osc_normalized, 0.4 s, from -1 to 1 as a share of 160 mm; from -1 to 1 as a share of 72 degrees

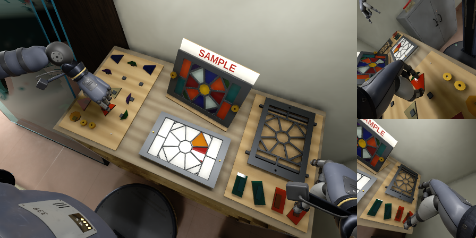R 459 -402 250, 0 0 -100, 100 0 0, 72, tips 15 -12 123, 15 106 124, 6 44 74, -10 40 66, -21 39 60. L 403 251 72, 0 0 -100, 8 100 0, 20, tips 15 -22 125, 15 -70 126, 7 -45 63, -10 -43 56, -22 -42 51. Base. Camera 270 -194 708, 34 25 -91, 54 -84 -3

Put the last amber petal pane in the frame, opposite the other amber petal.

[0.000, 0.000, 0.000, 0.000, 0.000, 0.000, -0.49, 0.000, 0.000, 0.000, 0.000, 0.000, 0.000, 0.000, 0.000, 0.000, 0.000, 0.000, 0.000, 0.000, 0.000, 0.000, 0.004, -0.489, 0.014, 0.006, -0.004, -0.434, 0.91, 0.000, 0.000, 0.000, 0.000, 0.000, 0.000, 0.000, 0.000, 0.000, 0.000, 0.000, 0.000, 0.000, 0.000, 0.000, 0.000, 0.000, 0.000]
